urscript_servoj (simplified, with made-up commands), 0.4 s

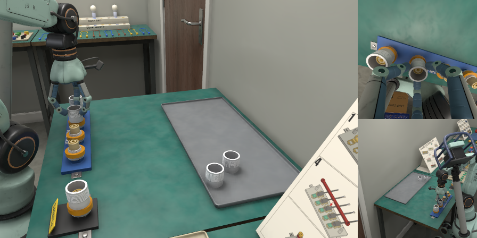R joints -54 -35 137 -12 71 159, 148 131 77, -1 0 -100, -20 -98 0, 37, tips 0 -25 146, 24 14 146, -24 13 146. Torso joints 23. Base. Camera 237 -691 444, 23 86 -46, 97 -26 0
servoj([-0.9491, -0.6151, 2.3870, -0.2075, 1.2361, 2.7810])
rq_move(188)
set_thumb([0.000, -0.025, 0.146])
set_index([0.024, 0.014, 0.146])
set_middle([-0.024, 0.013, 0.146])
set_torso([0.023])
set_base([0.000, 0.000, 0.0000])

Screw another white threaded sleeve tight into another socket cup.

servoj([-0.9487, -0.6155, 2.3872, -0.2068, 1.2379, 2.1713])
rq_move(172)
set_thumb([0.000, -0.031, 0.146])
set_index([0.027, 0.015, 0.146])
set_middle([-0.027, 0.015, 0.146])
set_base([0.000, 0.000, -0.0001])
